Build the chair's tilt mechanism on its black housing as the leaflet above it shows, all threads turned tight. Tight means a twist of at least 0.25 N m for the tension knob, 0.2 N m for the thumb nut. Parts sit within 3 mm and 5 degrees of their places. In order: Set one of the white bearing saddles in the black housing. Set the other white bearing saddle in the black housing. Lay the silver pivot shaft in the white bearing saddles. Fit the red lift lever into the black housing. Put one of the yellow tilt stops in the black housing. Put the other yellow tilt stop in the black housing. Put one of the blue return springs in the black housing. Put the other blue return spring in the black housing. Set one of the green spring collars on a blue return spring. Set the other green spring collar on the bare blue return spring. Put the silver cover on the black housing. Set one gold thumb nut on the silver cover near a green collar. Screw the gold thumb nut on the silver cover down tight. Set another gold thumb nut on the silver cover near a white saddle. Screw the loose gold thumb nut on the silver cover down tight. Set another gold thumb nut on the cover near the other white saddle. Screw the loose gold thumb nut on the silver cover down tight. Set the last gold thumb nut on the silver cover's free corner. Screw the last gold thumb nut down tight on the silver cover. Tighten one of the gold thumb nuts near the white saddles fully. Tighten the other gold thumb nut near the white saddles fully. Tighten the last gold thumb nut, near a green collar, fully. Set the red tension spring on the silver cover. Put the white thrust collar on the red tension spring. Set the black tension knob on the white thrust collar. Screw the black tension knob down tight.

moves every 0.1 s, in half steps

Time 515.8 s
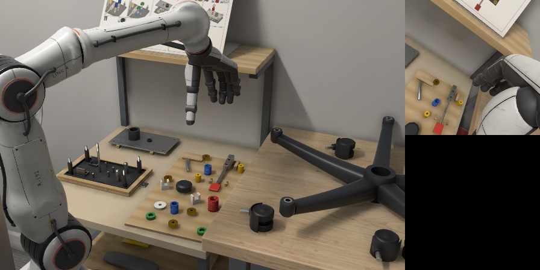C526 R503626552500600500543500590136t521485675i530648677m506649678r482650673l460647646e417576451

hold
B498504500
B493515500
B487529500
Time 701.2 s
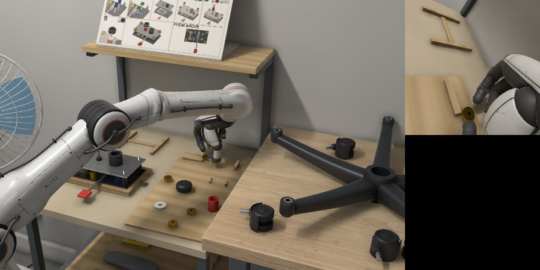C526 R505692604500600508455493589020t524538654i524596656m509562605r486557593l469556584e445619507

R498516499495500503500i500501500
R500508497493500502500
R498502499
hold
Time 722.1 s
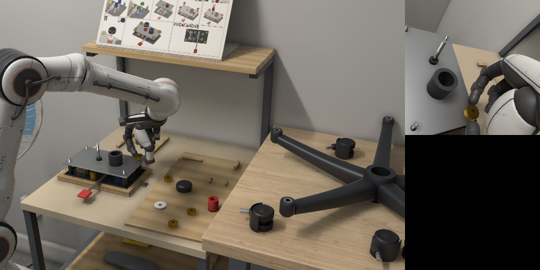C526 R454682581498600504453496588013t515541654i534588657m509563598r486558588l469557579e408581483

Rt493506499i506494499
Rt500507499i500494499
Rt505508499i496493498
Rt506507499i496493498
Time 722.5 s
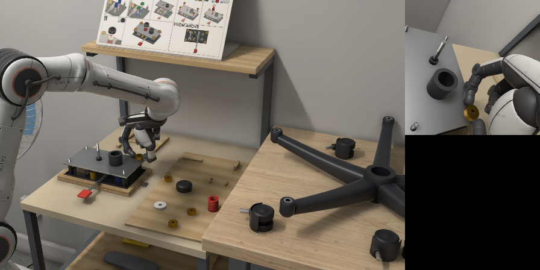C526 R454682581498600504453496588001t510550654i539581656m509563598r486558588l469557579e408581483

Rt505503499i496495498
Rt506502499i496496498
Rt506502499i495497498
Rt507502499i494497498
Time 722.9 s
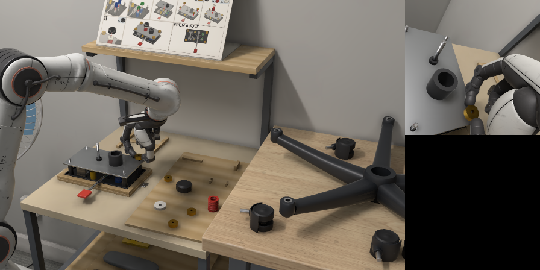C526 R454682581498600504453496588003t513548654i536582657m509563598r486558588l469557579e408581483

Rt508502498i494497497
Rt509503498i494496497
Rt509504498i495496497
Ri496495497
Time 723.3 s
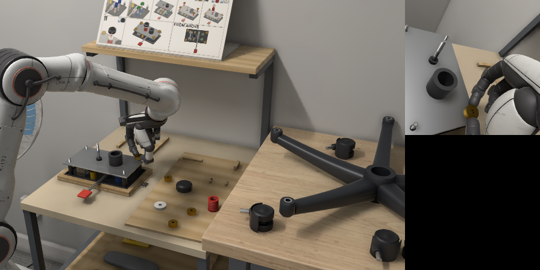C526 R454682581498600503453496588008t521545654i528585657m509563598r486558588l469557579e408582483

Rt506505498i498495498
Rt502497500i499502500
Rt501495500i500505500
Rt499495500i501504500
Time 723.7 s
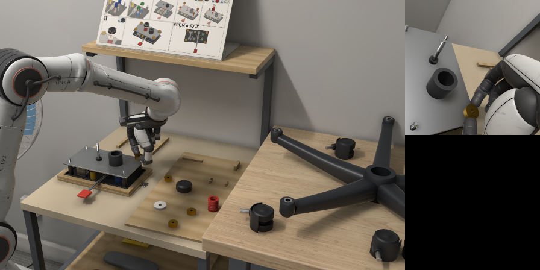C526 R454682581498600503453496588012t524542654i526587657m509563598r486558588l469557579e408582483

Rt494498500i506502500
Rt488502500i511498500
Rt487506500i513495500
Rt491506500i509494500
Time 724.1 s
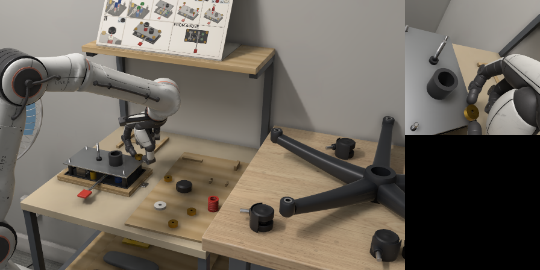C526 R454682581498600504453496588012t512542654i537587657m509563598r486558588l469557579e408581483

Rt497506500i502494499
Rt503507499i497493498
Rt505508499i495492498
Rt505505499i496495498
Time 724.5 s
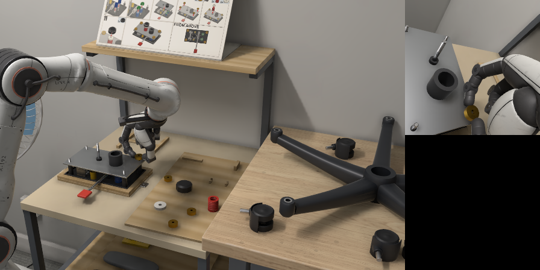C526 R454682581498600504453496588001t511550654i539580656m509563598r486558588l469557579e408581483

Rt505503499
Rt506502499i496497498
Rt507502498i495497497
Rt508502498i494497497
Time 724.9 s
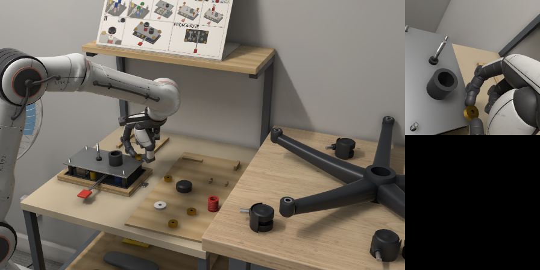C526 R454682581498600504453496588004t514548654i536582657m509563598r486558588l469557579e408581483

Rt509502498i494497497
Rt508503498i494496497
Rt508504498i495496498
Ri497495498
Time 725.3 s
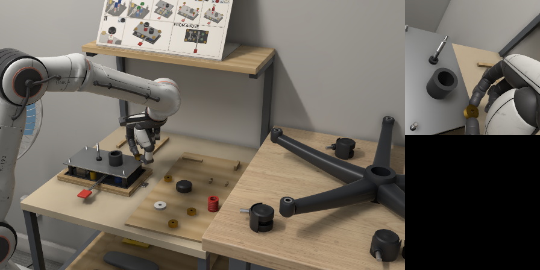C526 R454682581498600503453496588008t521545654i527585656m509563598r486558588l469557579e408582483

Rt503499500i498501500
Rt502496500i500504500
Rt501495500i501505500
Rt496497500i504503500
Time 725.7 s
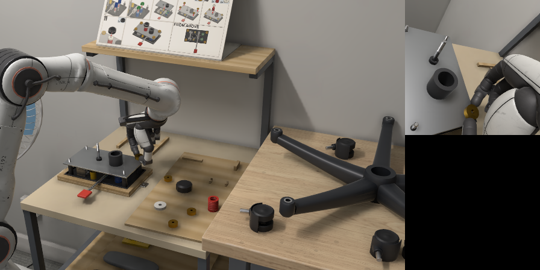C526 R454682581498600504453496588014t524541654i526588657m509563598r486558588l469557579e408581483

Rt490501500i509499500
Rt486505500i512496500
Rt488506500i511494500
Rt495506499i505494499
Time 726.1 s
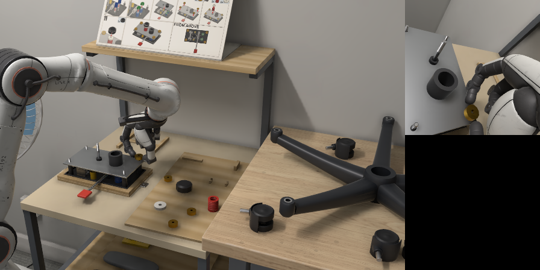C526 R454682581498600504453496588009t510544654i539585657m509563598r486558588l469557579e408581483

Rt502507499i499493498
Rt505508499i495493498
Rt505505499i495494498
Rt504503499
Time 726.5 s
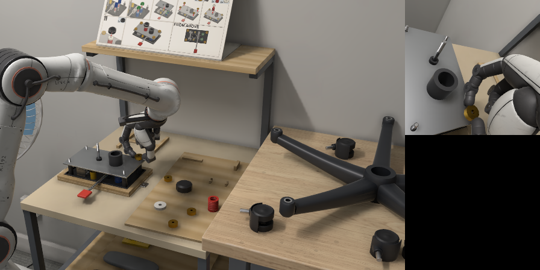C526 R454682581498600504453496588001t511550654i538580656m509563598r486558588l469557579e408581483

Rt505502499i496496498
Rt507502499i496497498
Rt508502499i495497498
Rt508502498i494497497
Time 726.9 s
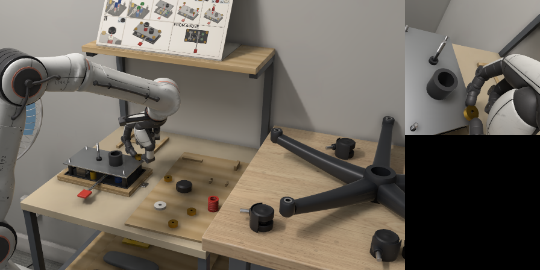C526 R454682581498600504453496588004t515547654i535582657m509563598r486558588l469557579e408581483

Rt509503498i494497497
Rt508504498i494496497
Rt507505498
Rt504499500i497500500
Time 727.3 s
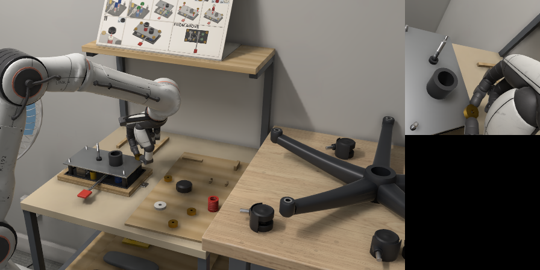C526 R454682581498600504453496588009t522544654i526585656m509563598r486558588l469557579e408581483

Rt502497500i499503500
Rt502495500i500505500
Rt499497500i503503500
Rt492499500i507501500
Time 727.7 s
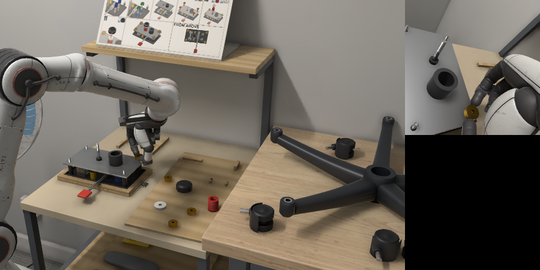C526 R454682581498600504453496588015t524540654i526589657m509563598r486558588l469557579e408581483

Rt487503500i512497500
Rt486506500i512494500
Rt492506500i507494500
Rt499507499i501494499
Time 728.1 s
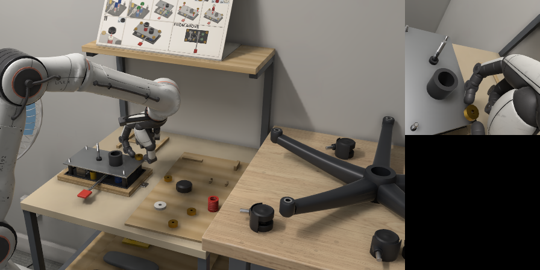C526 R454682581498600504453496588007t508545654i540584657m509563598r486558588l469557579e408581483

Rt504508499i496493498
Rt505508499i495493498
Rt505504499i496495498
Rt506503499i497496498
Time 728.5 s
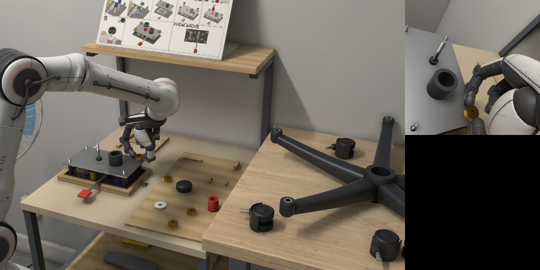C526 R454682581498600504453496588001t511550654i538580657m509563598r486558588l469557579e408581483

Rt506502499i496497498
Rt508502498i495497497
Rt508502498i494497497
Rt509502498i494497497
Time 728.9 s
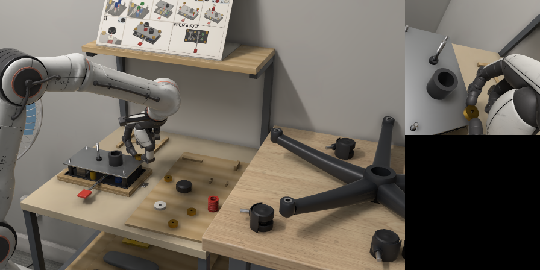C526 R454682581498600504453496588005t516547654i533583657m509563598r486558588l469557579e408581483

Rt509503498i494496497
Rt508504498
Rt507505498i498495498
Rt503498500i499502500
